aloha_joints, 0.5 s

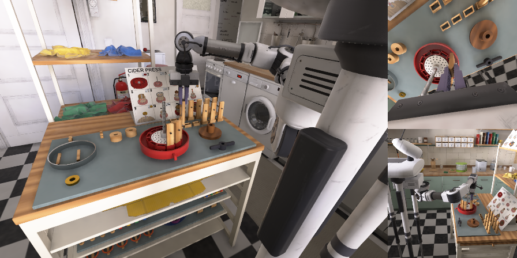R joints 44 104 -80 106 -74 96 76, 702 92 202, 0 0 -100, -21 -98 0, 10. Torso joints 666. Base. Camera 31 349 477, 79 -37 -49, -39 -92 5
[0.760, 1.813, -1.391, 1.846, -1.290, 1.675, 1.329, 0.09, 0.666, 0.000, 0.000, 0.000]

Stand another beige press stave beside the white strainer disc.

[0.732, 1.777, -1.393, 1.921, -1.313, 1.663, 1.167, 0.00, 0.666, 0.000, 0.000, 0.000]
